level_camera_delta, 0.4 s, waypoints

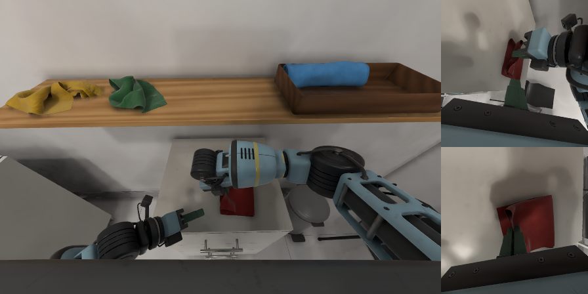R 19 539 251, 30 95 8, 95 -30 0, 2. L -65 480 148, 73 50 47, 57 -82 -1, 0. Base. Head 0 49. Camera 1323, 0 75 66, 100 0 0

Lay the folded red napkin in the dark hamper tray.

R497498500500500500553 L500500500500500500501 B500500500 E500499
